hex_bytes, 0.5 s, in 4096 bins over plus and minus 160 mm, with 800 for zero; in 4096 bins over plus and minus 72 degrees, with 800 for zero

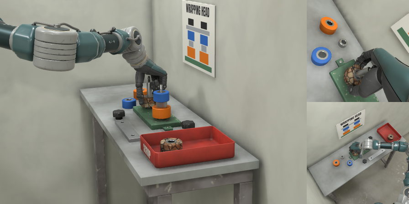R -23 407 1535, 0 100 -1, 68 1 73, 50, tips 15 11 125, 24 76 126, 6 76 126, -10 40 66, -21 39 60. Base. Camera 455, -1 26 96, 100 3 0

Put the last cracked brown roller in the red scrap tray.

7F77FF5CB800800800ABC80F8C57DC7F07867E580078A7DC8018007C68078067C4800800800
